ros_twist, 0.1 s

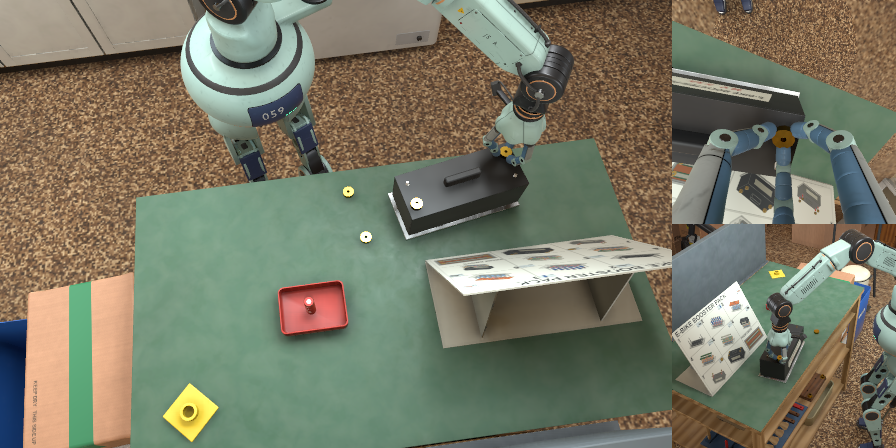R 521 346 120, 0 0 -100, 54 84 0, 20, tips 0 -18 146, 15 9 147, -15 8 146. Base. Camera 850 -241 1097, -35 18 -92, 51 86 -3

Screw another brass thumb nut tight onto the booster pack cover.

twist: {linear: {x: -0.002, y: 0.003, z: 0.002}, angular: {x: -0.01, y: 0.01, z: -2.23}}
gripper: {position: 0.005}
thumb: {thumb_x: 0.000, thumb_y: 0.000, thumb_z: 0.000}
index: {index_x: 0.000, index_y: 0.000, index_z: 0.000}
middle: {middle_x: 0.000, middle_y: 0.000, middle_z: 0.000}
cmd_vel: {linear: {x: 0.000, y: 0.000}, angular: {z: 0.00}}
